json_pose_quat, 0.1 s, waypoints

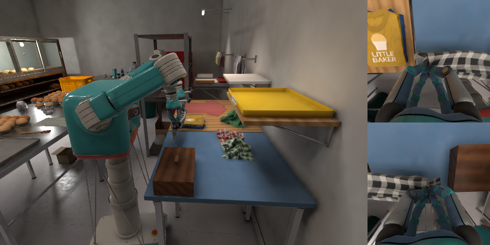R 345 35 189, 13 -4 -99, -82 -57 -9, 1, tips 0 -7 123, 10 0 123, 0 8 123, -7 0 120. L 383 243 189, 13 -3 -99, 57 -82 10, 2, tips 0 7 123, 8 0 122, 0 -8 123, -8 0 123. Base. Camera 327 -928 567, 6 92 -38, 100 -7 -2
{"right": {"position": [0.345, 0.035, 0.189], "rotation": [0.015, -0.884, 0.463, -0.068], "gripper": 0.001, "thumb": [0.000, -0.007, 0.123], "index": [0.010, 0.000, 0.123], "middle": [0.000, 0.008, 0.123], "ring": [-0.007, 0.000, 0.120]}, "left": {"position": [0.383, 0.243, 0.189], "rotation": [0.032, 0.951, 0.300, 0.058], "gripper": 0.002, "thumb": [0.000, 0.007, 0.123], "index": [0.008, 0.000, 0.122], "middle": [0.000, -0.008, 0.123], "ring": [-0.008, 0.000, 0.123]}, "base": [0.000, 0.000, 0.000]}

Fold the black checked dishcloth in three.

{"right": {"position": [0.345, 0.035, 0.188], "rotation": [0.014, -0.884, 0.462, -0.066], "gripper": 0.000, "thumb": [0.000, 0.024, 0.097], "index": [-0.028, 0.000, 0.085], "middle": [0.000, -0.030, 0.084], "ring": [0.024, 0.000, 0.089]}, "left": {"rotation": [0.032, 0.951, 0.301, 0.059], "gripper": 0.000, "thumb": [0.000, -0.022, 0.098], "index": [-0.029, 0.000, 0.085], "middle": [0.000, 0.030, 0.084], "ring": [0.032, 0.000, 0.084]}, "base": [0.000, 0.000, -0.001]}
